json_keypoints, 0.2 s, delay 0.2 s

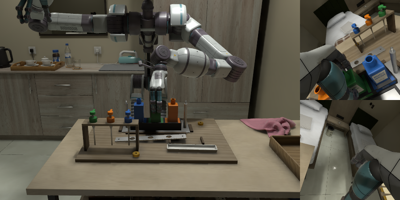R 531 -509 522, 0 0 -100, 91 -42 0, 119, tips 21 -14 152, 30 130 154, 6 130 155. L 653 50 129, 1 -1 -100, -100 -1 -1, 54, tips 22 -20 153, 30 -95 155, 6 -94 154. Base. Camera 1794 46 535, -95 -2 -31, -2 100 0
{"right": {"points": [531.1, -509.8, 641.9, 468.3, -480.4, 521.8, 594.5, -538.6, 522.0], "thumb": [21.4, -13.6, 151.9], "index": [29.9, 129.6, 153.6], "middle": [5.8, 130.3, 154.5]}, "left": {"points": [651.5, 50.5, 249.1, 615.7, 49.3, 128.8, 689.6, 50.0, 129.5], "thumb": [21.6, -20.2, 153.0], "index": [30.2, -94.7, 154.9], "middle": [5.7, -94.4, 154.4]}, "base": [0.0, 0.0, 0.000]}

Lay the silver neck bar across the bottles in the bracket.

{"right": {"thumb": [21.2, -13.5, 151.9], "middle": [5.7, 130.2, 154.5]}, "left": {"points": [671.6, 43.8, 313.4, 639.6, 44.6, 193.1, 706.0, 44.9, 193.8], "thumb": [21.6, -24.7, 153.1], "index": [30.2, -91.9, 154.9], "middle": [5.7, -92.7, 154.4]}}
